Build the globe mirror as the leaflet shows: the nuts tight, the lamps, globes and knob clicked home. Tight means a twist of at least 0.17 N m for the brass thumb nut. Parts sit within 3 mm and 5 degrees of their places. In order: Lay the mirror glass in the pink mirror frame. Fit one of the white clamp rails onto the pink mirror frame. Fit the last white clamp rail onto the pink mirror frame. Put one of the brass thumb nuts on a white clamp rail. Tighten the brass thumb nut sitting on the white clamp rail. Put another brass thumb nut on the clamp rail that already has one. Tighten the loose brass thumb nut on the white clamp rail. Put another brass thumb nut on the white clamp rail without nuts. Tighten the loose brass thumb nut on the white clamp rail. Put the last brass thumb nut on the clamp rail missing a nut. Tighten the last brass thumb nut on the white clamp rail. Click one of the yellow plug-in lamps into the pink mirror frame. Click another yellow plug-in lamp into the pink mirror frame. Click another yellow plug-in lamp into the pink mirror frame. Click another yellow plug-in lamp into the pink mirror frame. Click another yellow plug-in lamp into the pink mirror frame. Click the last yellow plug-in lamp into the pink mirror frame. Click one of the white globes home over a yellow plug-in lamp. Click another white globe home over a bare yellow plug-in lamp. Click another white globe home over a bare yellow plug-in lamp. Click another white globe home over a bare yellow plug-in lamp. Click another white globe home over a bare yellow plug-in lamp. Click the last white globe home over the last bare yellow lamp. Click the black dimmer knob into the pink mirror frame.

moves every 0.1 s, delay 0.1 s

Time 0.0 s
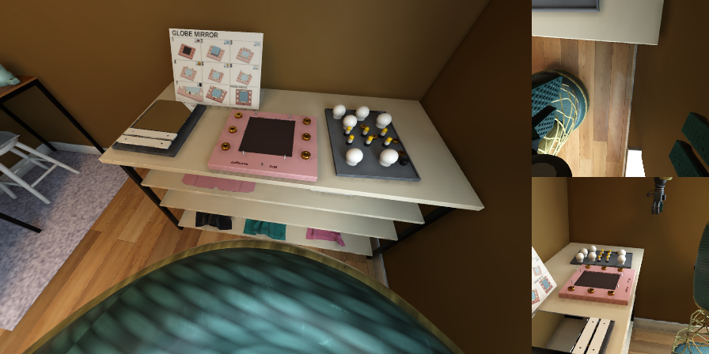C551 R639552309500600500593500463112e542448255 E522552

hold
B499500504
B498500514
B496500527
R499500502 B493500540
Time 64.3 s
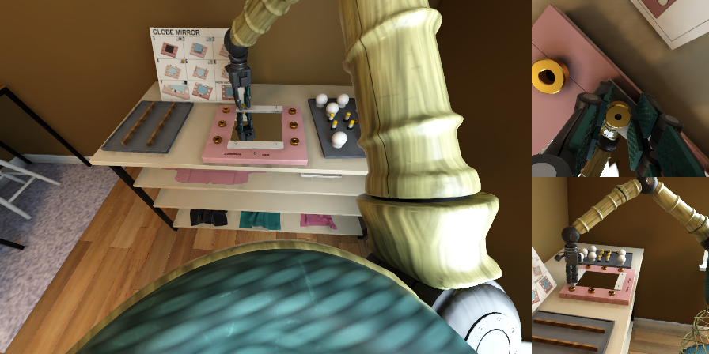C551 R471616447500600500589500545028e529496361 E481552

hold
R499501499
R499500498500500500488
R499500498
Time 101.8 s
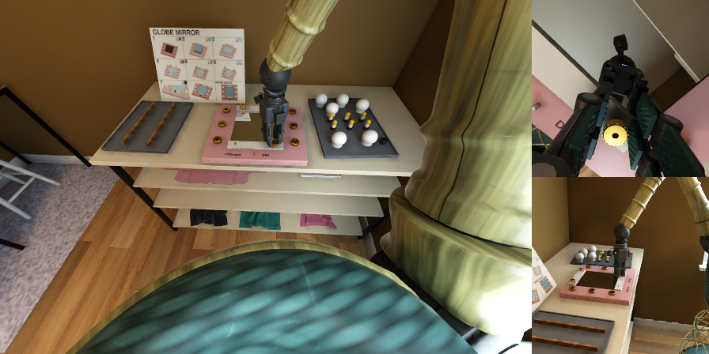C551 R504616387500600500589500545028e542462326 E481552

R516499473
R510499495
R495500522
R484500537
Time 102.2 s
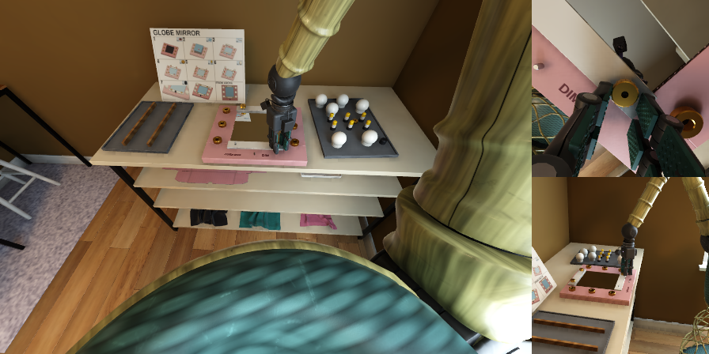C551 R508616382500600500589500545028e545460323 E481552

R484500528
R491500506
R504500478
R515499463e511488480
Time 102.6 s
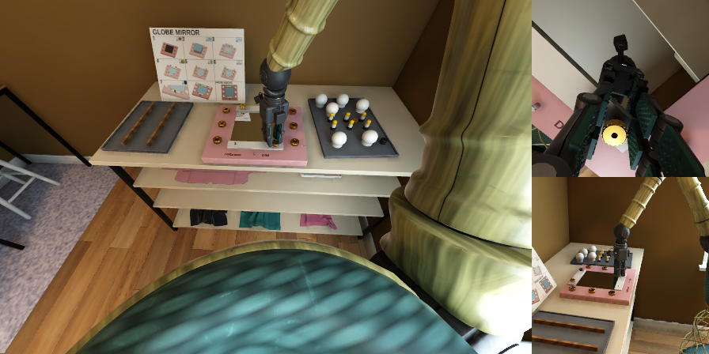C551 R505616385500600500589500545028e542461324 E481552

R516500473e514491486
R510500495e509498497
R495500522e500507512
R484500537e492513521
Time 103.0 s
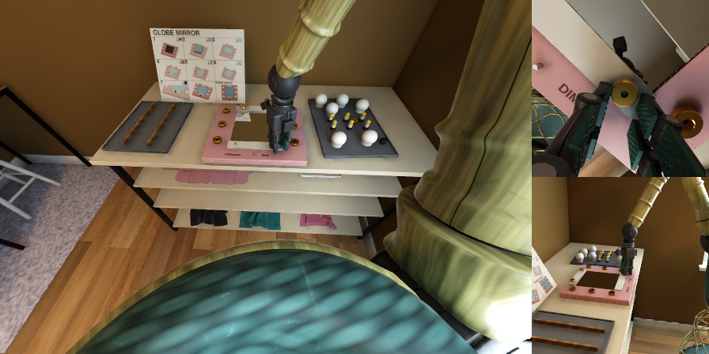C551 R509616380500600500589500545028e546459321 E481552

R484500528e489509516
R490500506e492502503
R504500479e499493488
R516499463e507487478
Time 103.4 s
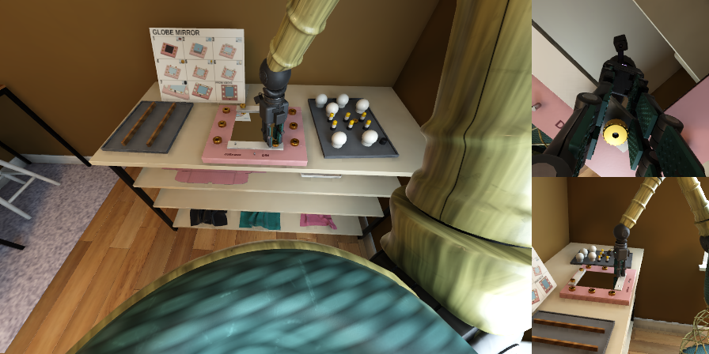C551 R504616387500600500589500545028e543462326 E481552

R517499471e509490484
R510500494e507498497
R495501523
R484500539
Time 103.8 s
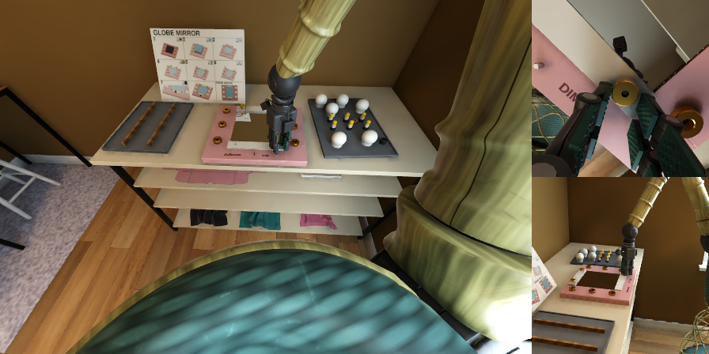C551 R508616382500600500589500546028e546460323 E481552

R483500529
R489500506
R504499478
R515499465
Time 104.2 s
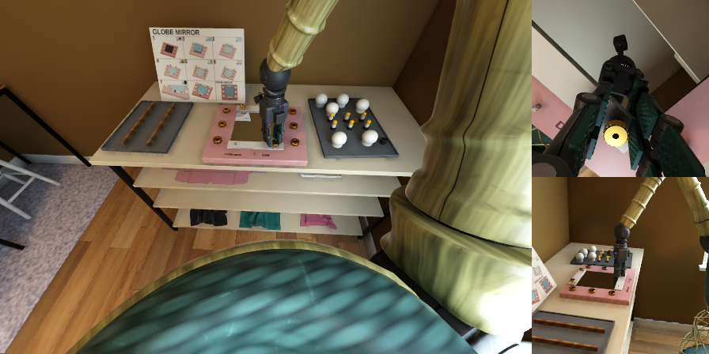C551 R504616387500600500589500545029e543462326 E481552

R510500481
R499500507
R495501514
hold
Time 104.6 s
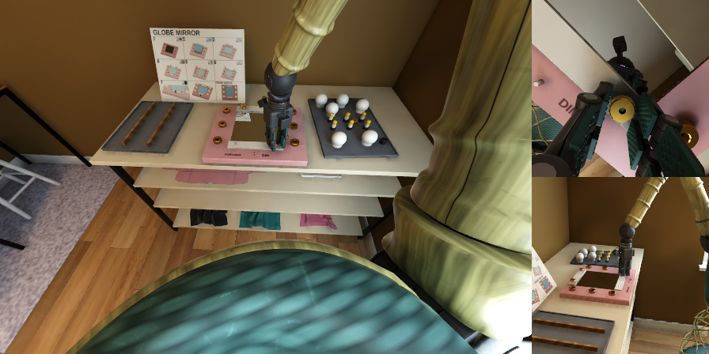C552 R507616383500600500589500545028e544460323 E481552

hold
hold
R500500500
R500500499500500500488
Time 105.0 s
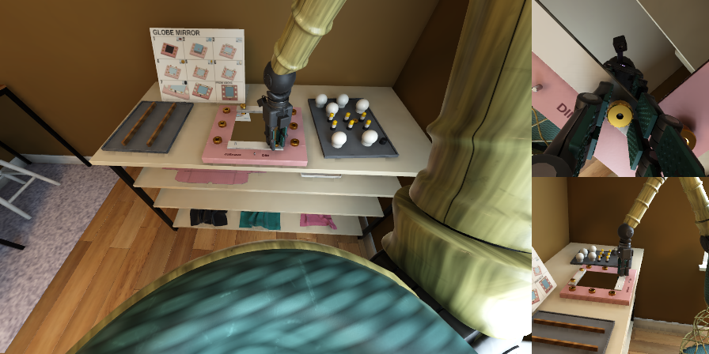C551 R507616384500600500589500545028e544460323 E481552

hold
hold
hold
R500500500500503500500
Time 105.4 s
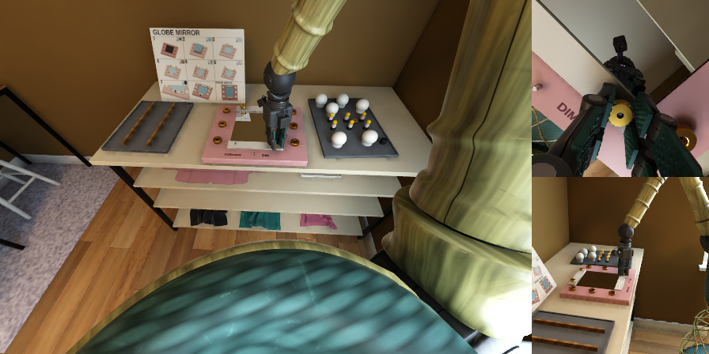C551 R507616383500600500589500545021e544460323 E481552

R500500499500518500500
R499500499500535500500
R499500499500544500500
R499500500500546500500
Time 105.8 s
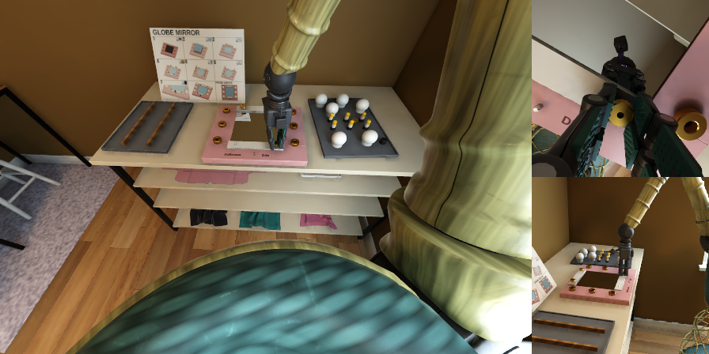C551 R507616383500600500600500503021e534459320 E481552

R499500499499546500500
R499500499499546500500
R499500499500546500500
R499500499500547500500
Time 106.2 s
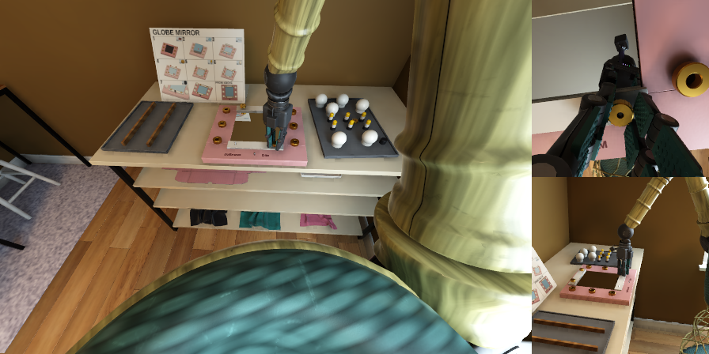C551 R507616383500600500585500447021e523459316 E481552

R499500499499547500500e464505490
R499500499499542500500
R499500499500526500500
R499500499500510500500
